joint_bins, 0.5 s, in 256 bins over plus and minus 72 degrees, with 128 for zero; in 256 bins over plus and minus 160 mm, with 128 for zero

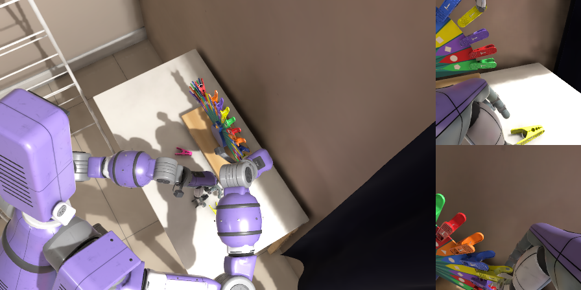R joints 85 53 -54 108 45 -76 68, 584 -212 213, 6 22 -97, 96 -28 0, 8, tips 16 31 124, 15 63 126, 7 45 62, -10 44 56. L joints 52 3 -52 92 19 -58 46, 452 -174 43, -16 -47 -87, -95 31 0, 28, tips 15 -17 124, 15 -76 125, 7 -44 74, -10 -40 66. Torso joints 401. Base. Camera 163 -423 1462, 29 24 -93, 68 -73 3

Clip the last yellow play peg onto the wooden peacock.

128 122 126 126 123 126 130 0 128 128 128 128 128 128 128 128 128 128 128 128 126 125 127 118 126 137 127 76 128 128 128 128 128 128 128 128 128 128 128 128 128 128 128 128
